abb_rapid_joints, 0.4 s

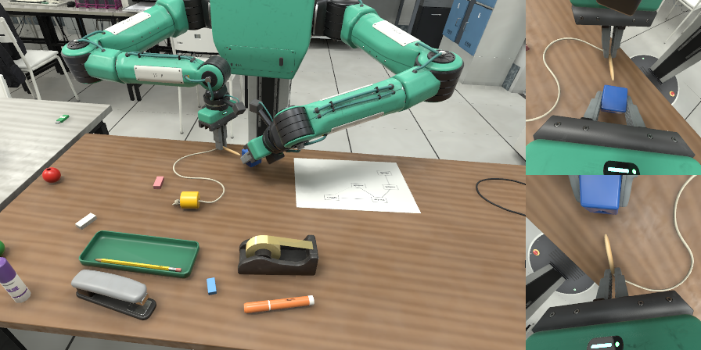R joints 77 29 -88 119 77 -90 24, 448 -54 29, 1 3 -100, 91 -42 0, 7. L joints 82 36 -96 96 125 -68 99, 506 51 41, -44 -52 -73, -77 64 0, 39. Torso joints 505. Base. Camera 1204 195 525, -78 -13 -61, -18 98 2
T_ROB_R: MoveAbsJ [76.6,29.5,-88.0,119.1,76.9,-90.1,23.9], vmax, fine, tool0;
T_ROB_R: g_MoveTo 6.6;
T_ROB_L: MoveAbsJ [81.7,35.9,-96.3,96.0,125.4,-67.9,98.7], vmax, fine, tool0;
T_ROB_L: g_MoveTo 39.5;
Set_torso [505.4];
Set_base [0.0,0.0,0.0];

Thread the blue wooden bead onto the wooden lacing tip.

T_ROB_R: MoveAbsJ [76.6,29.5,-88.1,119.3,76.5,-90.1,24.4], vmax, fine, tool0;
T_ROB_R: g_MoveTo 0.3;
T_ROB_L: MoveAbsJ [82.0,39.8,-99.4,103.6,121.1,-54.7,111.6], vmax, fine, tool0;
T_ROB_L: g_MoveTo 0.0;
Set_base [0.0,0.1,0.0];
